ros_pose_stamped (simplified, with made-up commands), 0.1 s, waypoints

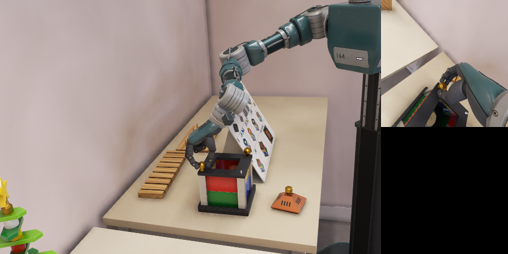R 666 -59 162, 1 1 -100, 82 -57 0, 17, tips 16 31 124, 24 63 125, 6 63 125, -10 42 56, -22 42 51. Base. Camera 1222 891 714, -45 -81 -36, -85 51 -9
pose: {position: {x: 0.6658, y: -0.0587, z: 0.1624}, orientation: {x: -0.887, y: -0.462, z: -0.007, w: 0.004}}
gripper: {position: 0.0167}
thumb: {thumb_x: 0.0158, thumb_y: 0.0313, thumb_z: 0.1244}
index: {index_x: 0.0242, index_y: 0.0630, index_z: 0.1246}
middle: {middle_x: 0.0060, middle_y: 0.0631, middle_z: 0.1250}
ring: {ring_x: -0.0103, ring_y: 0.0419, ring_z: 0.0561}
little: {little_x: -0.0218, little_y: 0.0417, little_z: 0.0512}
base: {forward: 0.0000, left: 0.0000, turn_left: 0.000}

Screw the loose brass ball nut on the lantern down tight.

pose: {position: {x: 0.6660, y: -0.0579, z: 0.1625}, orientation: {x: -0.974, y: -0.226, z: -0.004, w: 0.005}}
gripper: {position: 0.0018}
thumb: {thumb_x: 0.0174, thumb_y: 0.0533, thumb_z: 0.1168}
index: {index_x: 0.0226, index_y: 0.0545, index_z: 0.1218}
middle: {middle_x: 0.0061, middle_y: 0.0526, middle_z: 0.1209}
ring: {ring_x: -0.0105, ring_y: 0.0421, ring_z: 0.0557}
little: {little_x: -0.0211, little_y: 0.0410, little_z: 0.0521}
base: {forward: 0.0000, left: 0.0000, turn_left: -0.001}
